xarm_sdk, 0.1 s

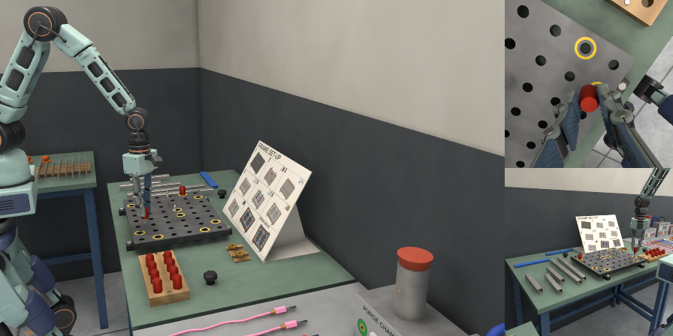R 410 -148 925, 0 -1 -100, -74 -68 1, 23. Base. Camera 215 -1489 1454, 37 88 -29, 92 -39 -1
arm.set_servo_cartesian([409.8, -148.0, 924.9, 179.5, -0.5, -47.5])
arm.set_gripper_position(142)
base.move(0.0, 0.0, 0.0)

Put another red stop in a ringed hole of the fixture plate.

arm.set_servo_cartesian([417.6, -95.9, 924.3, 179.8, -0.2, -47.5])
arm.set_gripper_position(2)
